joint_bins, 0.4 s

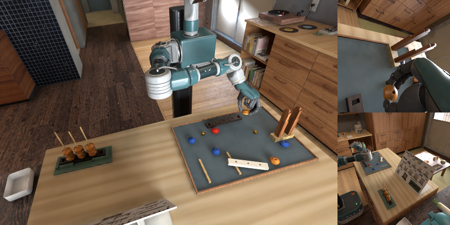R joints 95 21 -90 121 57 -78 58, 448 104 890, 15 -14 -98, 74 67 2, 26, tips 15 26 124, 24 67 126, 6 68 125, -10 42 59, -22 41 53. Torso joints 556. Base. Camera 980 -398 1444, -74 20 -64, 30 95 -6

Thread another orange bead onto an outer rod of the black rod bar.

141 184 138 165 149 120 125 30 128 123 129 129 130 129 128 129 128 128 128 128 129 127 130 129 128 128 128
